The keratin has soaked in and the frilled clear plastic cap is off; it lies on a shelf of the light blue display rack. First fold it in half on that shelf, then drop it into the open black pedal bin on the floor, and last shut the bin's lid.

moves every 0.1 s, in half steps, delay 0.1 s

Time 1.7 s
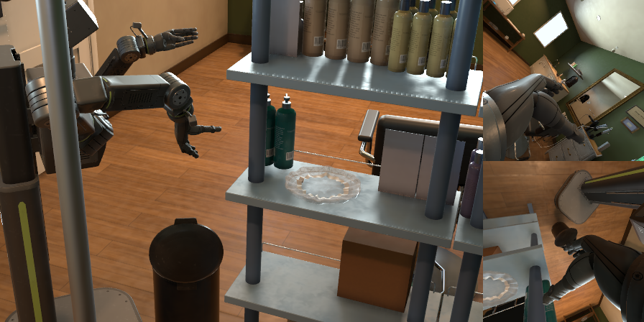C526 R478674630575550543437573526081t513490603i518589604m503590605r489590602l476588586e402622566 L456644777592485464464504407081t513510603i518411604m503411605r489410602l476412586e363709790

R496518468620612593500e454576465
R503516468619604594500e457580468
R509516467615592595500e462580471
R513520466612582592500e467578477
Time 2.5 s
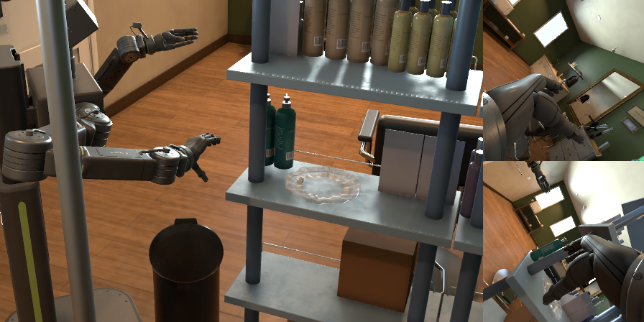C526 R480682619551569551517433573081t513490603i518589604m503590605r489590602l476588586e389649555 L456644777592485464464504407081t513510603i518411604m503411605r489410602l476412586e363709790

R512528480566532555500
R510526484552526545500
R507520489537518533500
R504512493521510520500e496518499
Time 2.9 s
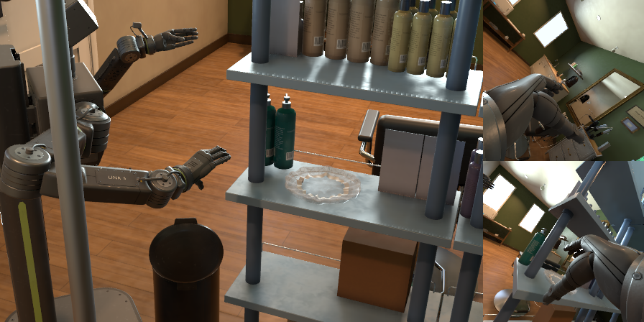C526 R482687616541561568552423537081t513490603i518589604m503590605r489590602l476588586e387657554 L456644777592485464464504407081t513510603i518411604m503411605r489410602l476412586e363709789

Re496510499
hold
hold
hold
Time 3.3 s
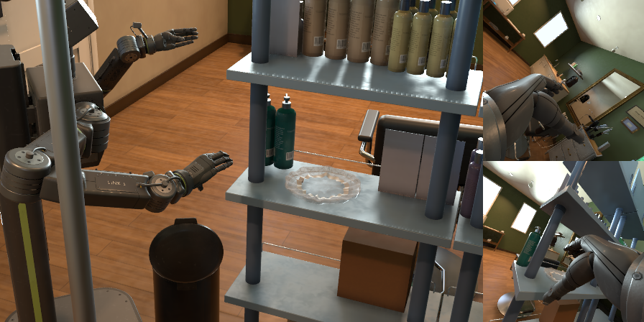C526 R482688616539558571558424531081t513490603i518589604m503590605r489590602l476588586e387660554 L456644777592485464464504407081t513510603i518411604m503411605r489410602l476412586e363709790

hold
hold
hold
R496498501
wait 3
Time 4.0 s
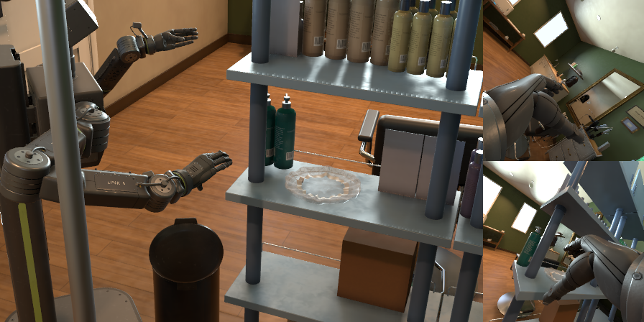C526 R482688616539559571557424531081t513490603i518589604m503590605r489590602l476588586e386659554 L456644777592485464464504407081t513510603i518411604m503411605r489410602l476412586e363709789

R504500501500502500500
R525500507499506504500t500506501i500494501m500494500r500494500l500496502
R552502516497512510500t500511501i500489501m500488500r500488500l500491504
R581504524495520517500t500512501i500487501m500488500r500488500
R598504529494524521500t500512500i500489500m500488500r500488500l500495502
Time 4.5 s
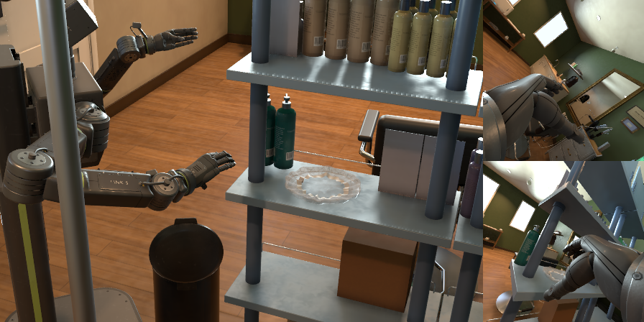C526 R486688617540560569560426530075t513496604i518582606m503583605r490583602l476583588e390660553 L456644777592485464464504407081t513510603i518411604m503411605r489410602l476412586e363709789

R608504531494526521500t500512500i500489500m500488500r500488500l500493502
R610504532492526521500t500501500i500501500m500499500r500495500l500493502
R610504532492528521500t500512499i500495499m500497499r500495500l500491501
R610504532492528523500t500502500i500498500m500497500r500498500l500496501
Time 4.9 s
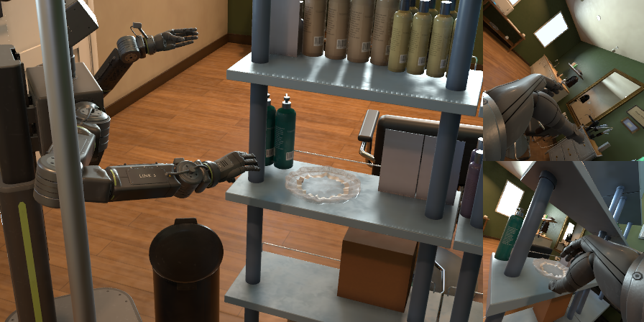C526 R503689622541567562572435523050t513508605i518570606m503570605r490569602l476574591e407661552 L457644777592485464464504407081t513510603i518411604m503411605r489410602l476412586e363709789

R611504532494528521500t500504500i500496500m500495500r500497500l500496500
R611504532494528521500t500505500i500497500m500499500
R611502532494528521500t501520496i500489498m500496499
R610502532492528523500t500503500i500497500m500498500
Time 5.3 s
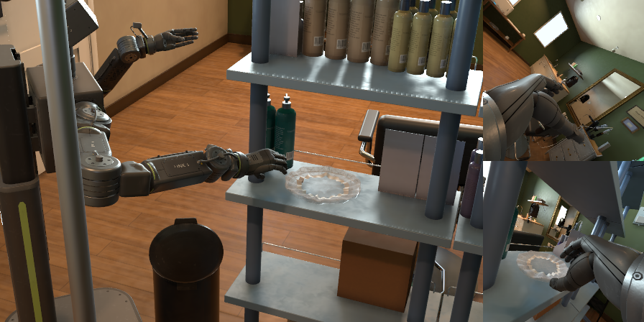C526 R523691627540575552583446513041t513514605i518567605m503567605r490567602l477568592e427662555 L457644777592485464464504407081t513510603i518411604m503411605r489410602l476412586e363709789

R610502532492528523500t500493500i500502500
R611504532492528521500
R611504532494528521500
R611504532494528521500
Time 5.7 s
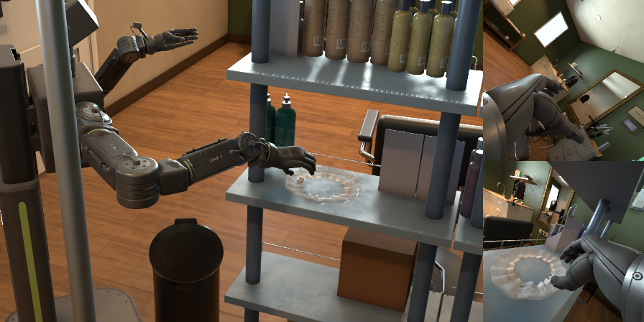C526 R542692632537582543591458502038t513515604i518565605m503566605r490566602l477568592e446668564 L457644777592485464464504407081t513510603i518411604m503411605r489410602l476412586e362709789

R611504532492528521500
R609504534492528521500
R601504532493526519500
R586502525493522517500
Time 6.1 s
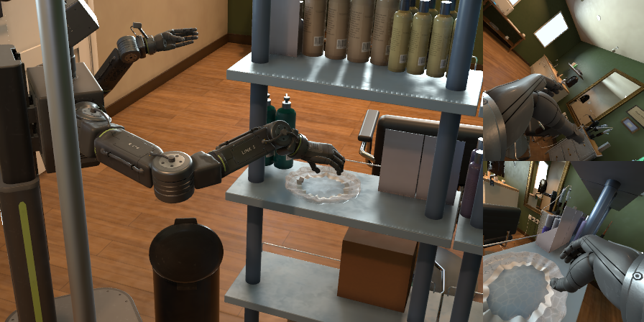C526 R561693637532588534595470489040t513513604i518566605m503566605r490566602l477568592e464671580 L457644777592485464464504407081t513510603i518411604m503411605r489410602l476412586e362709789

R555500517
R527498509497508503500
R508498502500504500500
hold
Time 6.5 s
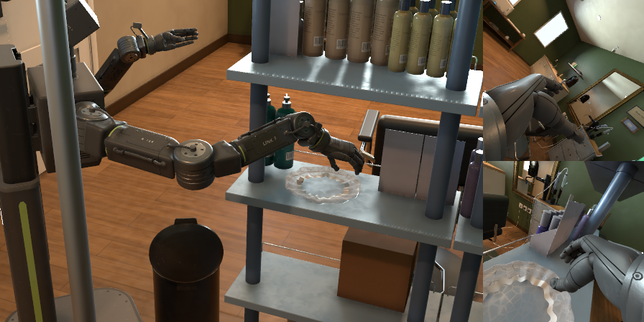C526 R572694640527592529595478481040t513513604i518566605m503566605r490566602l477568592e473671594 L457644778592485464464504407081t513510603i518411604m503411605r489410602l476412586e362709789

R499498498
R498498499
R502508499499500502500
R513524499502500509500
R525540500502500515500
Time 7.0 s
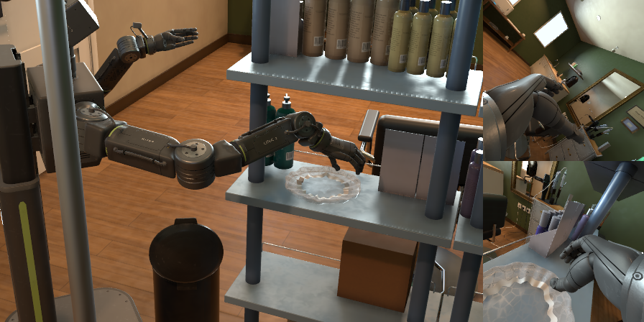C526 R573694640528592529595478480040t513513604i518566605m503566605r490566602l477568592e473671594 L457644777592485464464504407081t513510603i518411604m503411605r489410602l476412586e362709789

R532550503505500520500
R533552501503500519500
R529552500504500518500
R519548499503500513500
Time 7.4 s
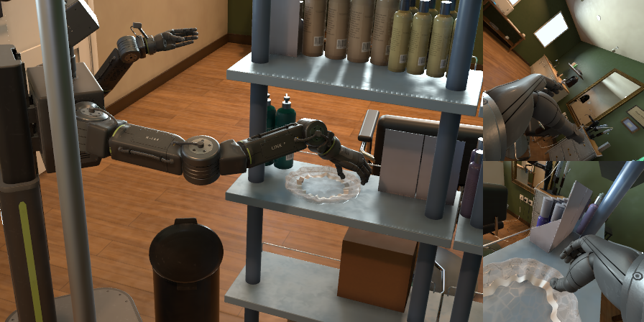C526 R578702640518593531597488480040t513513604i518566605m503566605r490566602l477568592e477672603 L457644777592485464464504407081t513510603i518411604m503411605r489410602l476412586e362709789

R511540499
R504534501
R500528500
R498522499
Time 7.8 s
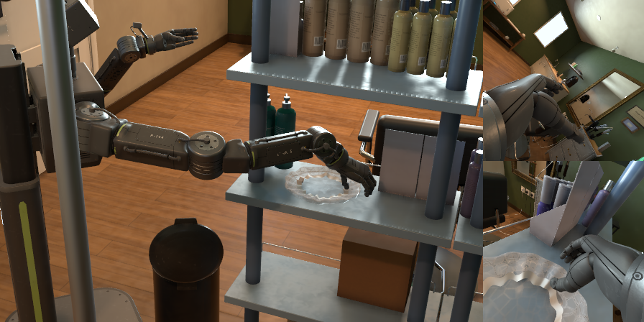C526 R580710640512594533598494480040t513513604i518566605m503566605r490566602l477568592e479674611 L457644777592485464464504407081t513510603i518411604m503411605r489410602l476412586e362709789

hold
hold
hold
hold
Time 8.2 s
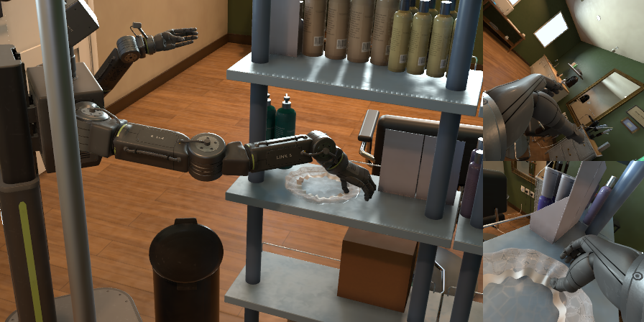C526 R581713640513594532598494480040t513513604i518566605m503566605r490566602l477568592e479675612 L456644777592485464464504407081t513510603i518411604m503411605r489410602l476412586e362709789

R496498499t500503500i500498500m500497500r500497500l500496500
R496494499t500505500i500495500m500495500r500495500l500494500
Rl500494500
Rt500504500i500496500m500495500r500495500l500494500
Rt500503500i500496500m500495500r500495500l500495500
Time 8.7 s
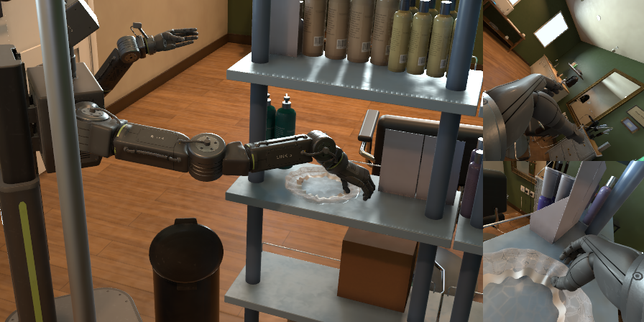C526 R581712640512594532598494479032t513517604i518562605m503561605r490562602l476562592e479675612 L457644777592485464464504407081t513510603i518411604m503411605r489410602l476412586e362709789

Rt500503500i500496500m500495500r500495500l500495500
Rt500503500i500496500m500495500r500495500l500495500
Rt500503500i500496500m500495500r500495500l500495500
R498496499t500503500i500496500m500495500r500495500l500495500
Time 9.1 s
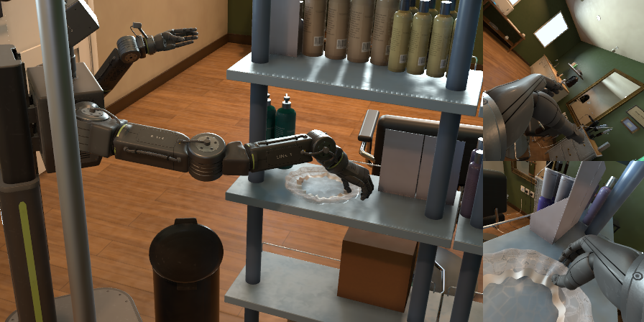C526 R580712640512594532598494479024t513520604i518557605m503555605r490556602l476556592e479675612 L456644777592485464464504407081t513510603i518411604m503411605r489410602l476412586e362709789

Rt500503500i500496500m500495500r500495500l500495500
Rt500504500i500496500m500495500r500495500l501495500
Ri500496500m500495500r500495500l501495500
Rt500504500i500496500m500495500r500495500l500495500
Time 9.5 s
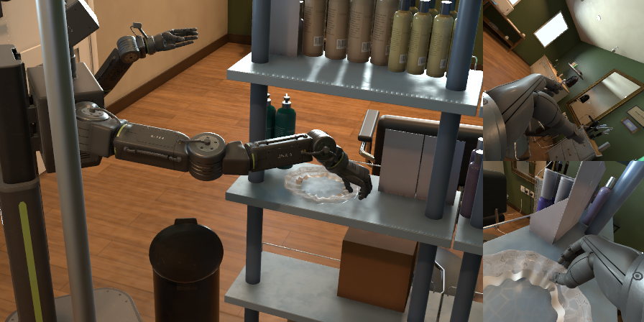C526 R581712640512594532598494479014t513524604i518552605m503549605r490550602l477549592e479675612 L457644777592485464464504407081t513510603i518411604m503411605r489410602l476412586e362709789

Rt500504500i500496500m500495500r500495500l500495500
Rt499504500i500496500m500495500r500495500l500495500
Rt499504500i500495500m500495500r500495500l500495500
Rt500504500i500495500m500495500r500495500
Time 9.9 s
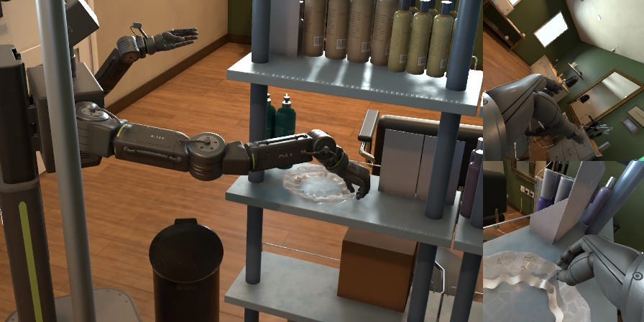C526 R581712640512594532598494479004t513528604i518547605m503543605r490544602l477543592e479675612 L457644777592485464464504407081t513510603i518411604m503411605r489410602l476412586e362709789

R496496501t500505501i500495500r500496500
R496482501499498498500t500505500i500495499
R496466501497496495500t500507499i500495498
R495448503492490490500t500509499
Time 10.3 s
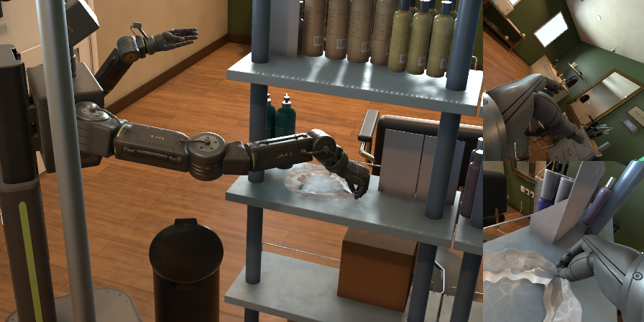C526 R581711640513594532598494480000t513531605i518543606m503540606r490539603l477540592e479675611 L457644777592485464464504407081t513510603i518411604m503411605r489410602l476412586e362709789

R493438504490484483500t500507498i500498499m500497498
R492436506488480476500t501514495i499494498m501495497
R492440508487476472500t502520491i498489496m501493496
R491446510487476472500t502522490i498488495
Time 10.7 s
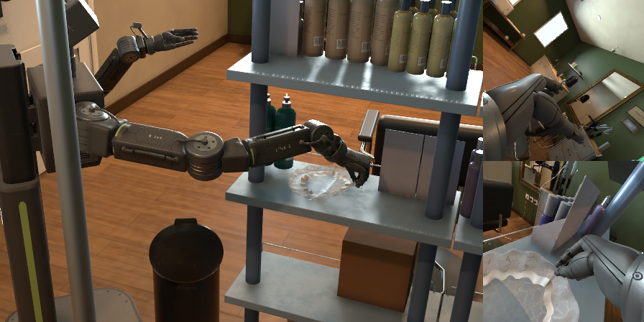C526 R580702641518594528598484488000t513533606i518543605m503540606r490538602l477540592e478672607 L456644777592485464464504407081t513510603i518411604m503411605r489410602l476412586e362709789

R491446512487474472500t502521491e487488465
R491448512487474470500e490488468
R489448509487474470500e491490471
R489448509487474470500
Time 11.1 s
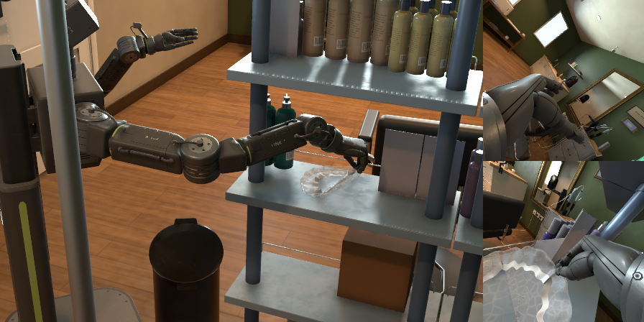C526 R579693643531592524594468504000t512534605i515542605m503539606r490538602l477540592e476671600 L457644777592485464464504407081t513510603i518411604m503411605r489410602l476412586e363709790

R489452509489476472500
R492466506491484481500
hold
hold
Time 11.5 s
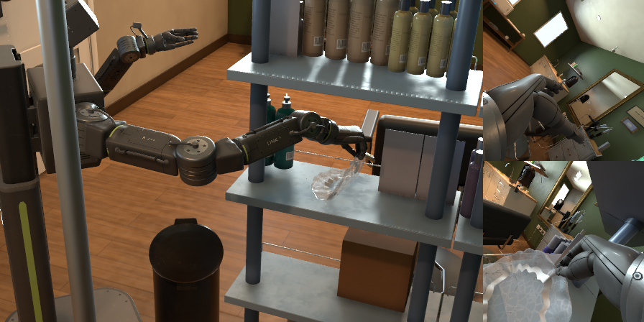C526 R579685644542588523586454519000t512534605i515542605m503540606r490538602l477540592e474670596 L456644777592485464464504407081t513510603i518411604m503411605r489410602l476412586e363709790

hold
R498498499
hold
R489504503502494494500
R471514509504486486500
R453526514504476476500
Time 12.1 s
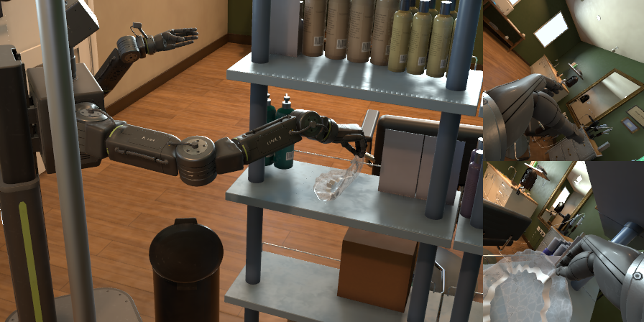C526 R578684644543587523585452521000t512534605i515542605m503540606r490538602l477540592e474670596 L457644777592485464464504407081t513510603i518411604m503411605r489410602l476412586e363709790

R441534517505470472500
R439540519506466471500
R441546519507468473500
R452540516508474477500
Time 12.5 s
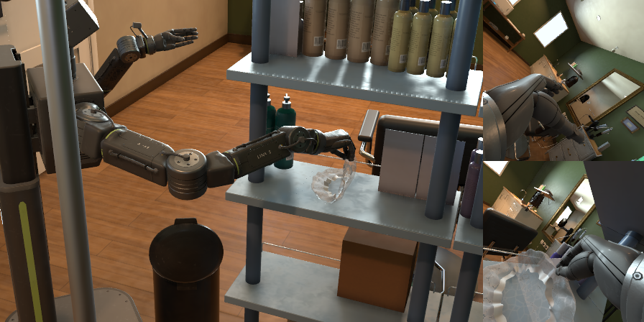C526 R570689647551580532573440532000t512534605i515542605m503540606r490538602l477540592e468675586 L456644777592485464464504407081t513510603i518411604m503411605r489410602l476412586e363709790

R468524510506484487500
hold
hold
hold
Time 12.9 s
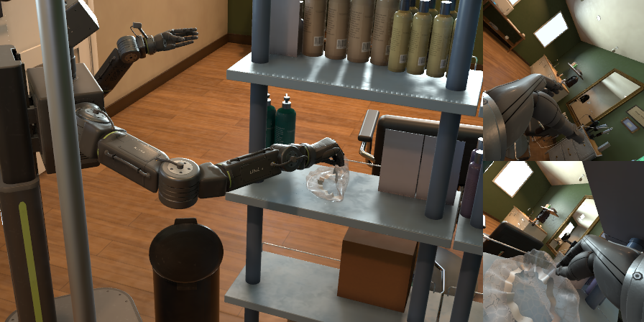C526 R565694649554573541563432538000t512534605i515542605m503540606r490538602l477540592e464678582 L457644777592485464464504407081t513510603i518411604m503411605r489410602l476412586e363709790

hold
hold
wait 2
R480506505501498496500
R462514509502496494500
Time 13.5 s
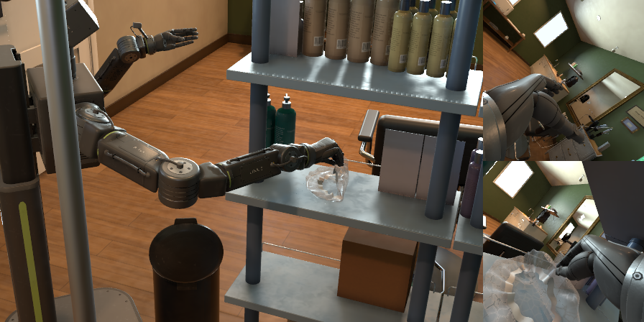C526 R565694650554573541563432538000t512534605i515542605m503540606r490538602l477540592e464677582 L457644777592485464464504407081t513510603i518411604m503411605r489410602l476412586e363709790

R445522512504494493500
R439528512504494493500
R441532513504494493500
R450532509503496495500
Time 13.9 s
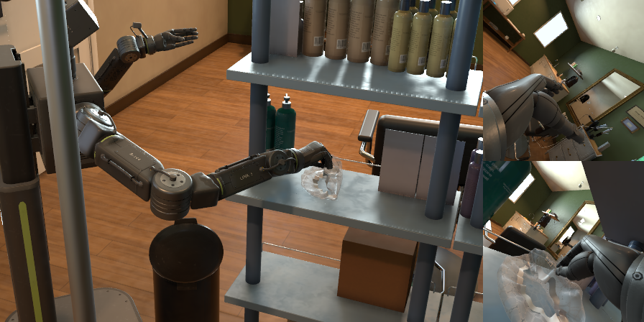C526 R556698652556570544559429538000t512534605i515542605m503540606r490538602l477540592e460683578 L456644777592485464464504407081t513510603i518411604m503411605r489410602l476412586e363709790

R467522506503496497500
R482512504
hold
hold
